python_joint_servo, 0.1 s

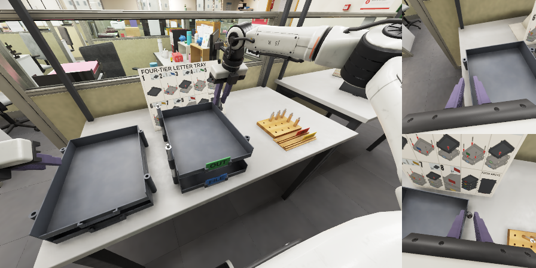R joints 114 39 -113 67 -77 73 24, 646 -310 162, 31 1 -95, 3 -100 0, 28. L joints 123 63 -123 118 -110 61 62, 543 300 124, 58 2 -81, 3 -100 0, 28. Torso joints 259. Base. Head -21 41. Camera 149 -30 456, 70 -27 -66, -36 -93 0
right.servo_j([1.992, 0.678, -1.979, 1.175, -1.349, 1.282, 0.419])
right.gripper.move(0.028)
left.servo_j([2.145, 1.103, -2.145, 2.064, -1.927, 1.061, 1.087])
left.gripper.move(0.028)
torso.move(0.259)
base.move(0.000, 0.000, 0.000)
head.move(-0.368, 0.716)

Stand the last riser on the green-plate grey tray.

right.servo_j([2.040, 0.735, -1.979, 1.269, -1.358, 1.308, 0.455])
head.move(-0.370, 0.717)
